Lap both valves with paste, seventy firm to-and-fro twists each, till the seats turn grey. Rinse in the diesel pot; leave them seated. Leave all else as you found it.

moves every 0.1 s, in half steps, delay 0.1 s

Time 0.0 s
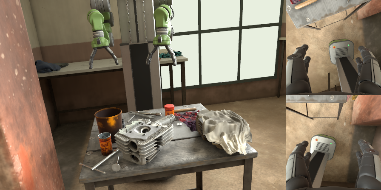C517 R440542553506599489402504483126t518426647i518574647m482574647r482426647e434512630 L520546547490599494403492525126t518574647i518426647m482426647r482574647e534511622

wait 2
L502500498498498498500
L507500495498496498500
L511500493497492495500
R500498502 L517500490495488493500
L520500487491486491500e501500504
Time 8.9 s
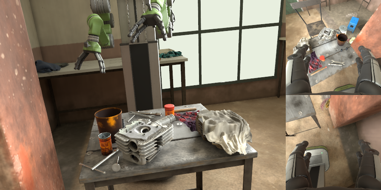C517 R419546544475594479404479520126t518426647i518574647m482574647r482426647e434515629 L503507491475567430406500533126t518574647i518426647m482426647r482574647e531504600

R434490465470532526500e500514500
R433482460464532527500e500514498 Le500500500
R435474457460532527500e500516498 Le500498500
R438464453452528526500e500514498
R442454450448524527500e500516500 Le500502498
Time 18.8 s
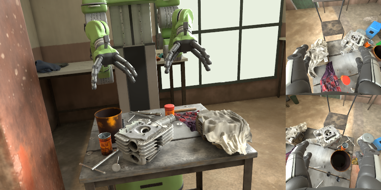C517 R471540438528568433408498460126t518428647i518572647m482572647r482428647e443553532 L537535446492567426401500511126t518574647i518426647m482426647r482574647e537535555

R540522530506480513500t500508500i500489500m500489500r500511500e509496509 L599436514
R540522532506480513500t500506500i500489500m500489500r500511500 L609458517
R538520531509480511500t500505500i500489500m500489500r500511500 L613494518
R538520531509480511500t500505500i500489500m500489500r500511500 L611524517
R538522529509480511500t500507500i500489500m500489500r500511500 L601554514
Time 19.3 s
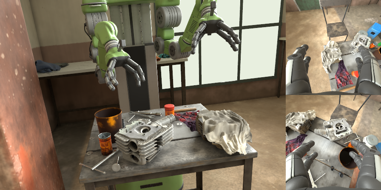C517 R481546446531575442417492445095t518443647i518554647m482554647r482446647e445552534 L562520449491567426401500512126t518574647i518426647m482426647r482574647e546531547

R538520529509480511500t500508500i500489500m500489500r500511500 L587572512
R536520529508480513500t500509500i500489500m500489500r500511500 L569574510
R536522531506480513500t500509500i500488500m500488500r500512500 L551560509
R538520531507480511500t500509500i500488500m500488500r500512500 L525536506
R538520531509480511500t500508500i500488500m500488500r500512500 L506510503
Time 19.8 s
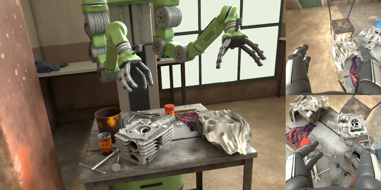C517 R493552455531584455432486428065t518455647i518537647m482537647r482463647e448551535 L587537452491567426401499512126t518574647i518426647m482426647r482574647e552536550

R538520529509480511500t500511500i500487500m500487500r500513500
R536520529509480511500t500512500i500494500m500494500r500506500
R536520531509480511500t500512500i500494500m500494500r500506500e519498495
R538520531507480511500t500513500i500496500m500496500r500504500
R538520529507480511500t500506498i500487496m500487496r500513496
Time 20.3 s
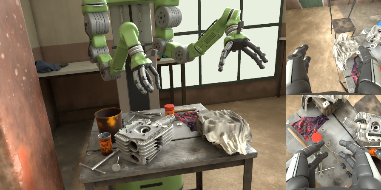C517 R503558463528590467448486416035t518472647i518523647m482523647r482477647e452549535 L588539453492567426401500511126t518574647i518426647m482426647r482574647e552537550

R538520529508480513500t500502500i500498500m500498500r500502500
R538520529508480513500t500504499i500496499m500496499r500504499
R538520531507480511500t500503500i500504501m500504501r500496501
R538522531507480511500t500503500
R538520529509480511500
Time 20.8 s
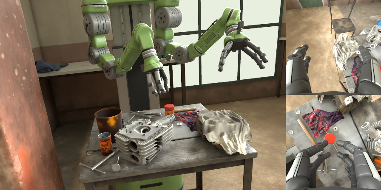C517 R514565472522595478467486407020t518481646i518516646m482516646r482484646e457547534 L588539452492567426401500511126t518574647i518426647m482426647r482574647e552537550

R538520529509480511500
R538520529507480511500
R538522531507480511500
R536520531509480511500
R538520531509480511500
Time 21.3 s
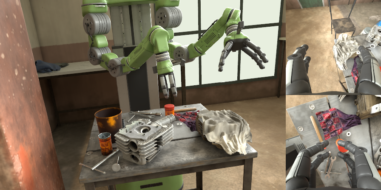C517 R525571480514598488486490401021t518481646i518519646m482519646r482481646e465544533 L588539452492567426401500511126t518574647i518426647m482426647r482574647e552537550

R538520531507482511500
R538520531507480511500
R536520529507480511500e531476496
R531518524507484509500
R525512522505488507500
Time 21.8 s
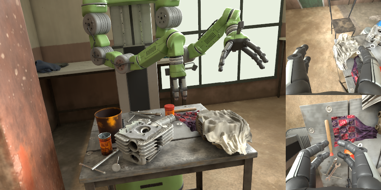C517 R534576488504600497504496400021t518481646i518519646m482519646r482481646e473539532 L588539453492567426401500511126t518574647i518426647m482426647r482574647e552537550

R514508514504492503500
hold
hold
hold
hold
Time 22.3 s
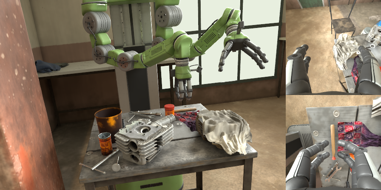C517 R539579491500600500512500401021t518481646i518519646m482519646r482481646e477537532 L588539452492567426401500511126t518574647i518426647m482426647r482574647e552537550

hold
R496498499 L498498502
hold
L496498501
hold
hold
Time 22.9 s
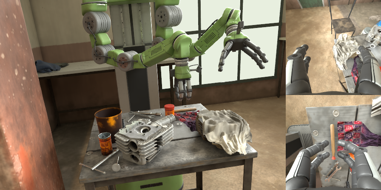C517 R539579491500600500512500401021t518481646i518519646m482519646r482481646e476537532 L588539453492567426401500511126t518574647i518426647m482426647r482574647e552537550

R497520504t500502500i500499500m500499500r500501500
R495540503t500503499i500495499m500495499r500505499
R495548505t500501500i500499500m500499500r500501500
R497544504t500503499i500495499m500495499r500505499
R497542504t500499501i500501501m500501501r500499501
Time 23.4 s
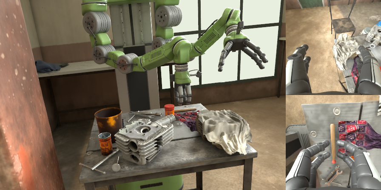C517 R538586492500600501512501401017t518483646i518516646m482516646r482484646e475541532 L588539452492567426401500511126t518574647i518426647m482426647r482574647e552537550

R498536502498498500500
R497526504
R497514504
R497506504
Ri500501500m500501500
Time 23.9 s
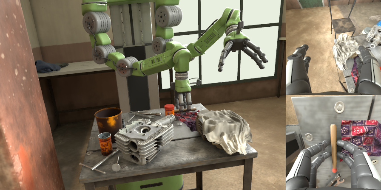C517 R538594492500600500513500401018t518483647i518516647m482516647r482483647e474545533 L588539452492567426401500511126t518574647i518426647m482426647r482574647e552537550

Rr500499500
hold
Rt500503500i500497500m500497500r500502500
Rt500505500i500495500m500495500r500504500
R498502502
Rt500505500i500495500m500495500r500505500
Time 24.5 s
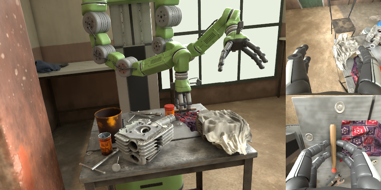C517 R538594492500600500513500401013t518486647i518514647m482515647r482485646e474545533 L588539453492567426401500511126t518574647i518426647m482426647r482574647e552537550

Rt500501499i500498499m500498499r500501499
Rt500505497i500493497m500493497r500506497
Rt500506497i500491496m500491496r500508496
Rm500492497r500508497
hold
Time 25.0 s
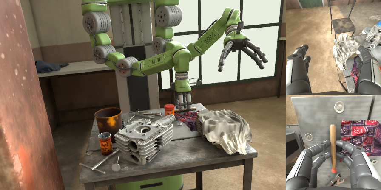C517 R538594492500600500513500401010t518487646i518513646m482513646r482487646e474545533 L588539452492567426401500511126t518574647i518426647m482426647r482574647e552537550

Rt500508497i500488495m500489495r500511496
Rt500516493i500477489m500477489r500522490
R497500504t500524487i500465479m500465479r500534480
R498492502t500526486i500463477m500464477r500535478
R498480502
R498458502t500525486
R498444502
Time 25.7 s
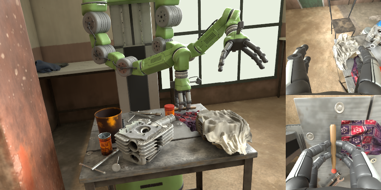C517 R538592492500600500513500401007t518489646i518512646m482512645r482489645e474544533 L588539452492567426401500511126t518574647i518426647m482426647r482574647e552537550

R498460502
hold
hold
hold
R472488486495512493500 L469504490504506499500
R442478470490524484500e446530511 L435512475506510497500e495496493
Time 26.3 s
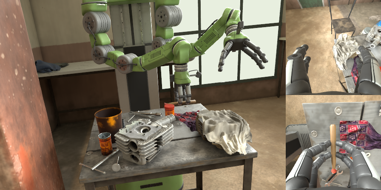C517 R538585492500600500513500401007t518489646i518512646m482512645r482489645e475541533 L588539452492567426401500511126t518574647i518426647m482426647r482574647e552537550

R419468457487532476500 L406518463509514495500
R408462449485536474500 L393524457513516494500
R407458445483536475500 L391524455513518494500
R407460445483536477500 L391526455513520496500
R408458447485534478500 L393524455513518496500
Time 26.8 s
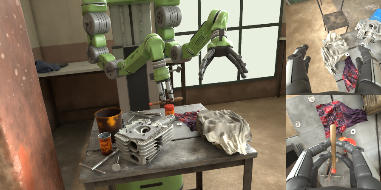C517 R518577480519597485483488402007t518489646i518512646m482512645r482489645e457548538 L564545442485574435403502524126t518574647i518426647m482426647r482574647e546536545

R406456447487532478500 L389524454513518496500
R406456449487530480500 L389526454513518496500
R406456449486530482500 L389526454511518495500
R406456451486530482500 L391526455511520495500
R406454453487528480500 L391524455513520496500
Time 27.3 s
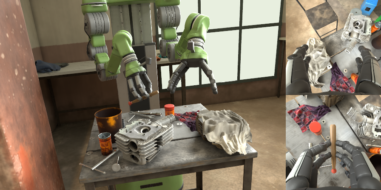C517 R493565464531589466452484414007t518489646i518512646m482512645r482489645e444551544 L534553429479583448409503541126t518574647i518426647m482426647r482574647e539532532

R408454453486528482500 L391524455513518496500
R407454455488528482500 L393524457511518495500
R407456457488526482500 L408520463508516497500
R405454457488526484500 L429514470506512497500
R405454459488526484500 L462508483504506499500
